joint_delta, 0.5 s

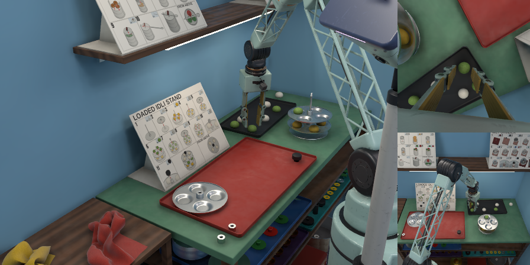R joints 34 36 105 -2 34 9, 677 -444 874, 7 -7 -99, 67 74 0, 52. Torso joints 14. Camera -175 1226 1715, 51 -74 -43, -83 -56 -2

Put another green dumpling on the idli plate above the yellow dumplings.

R500509505500485500500
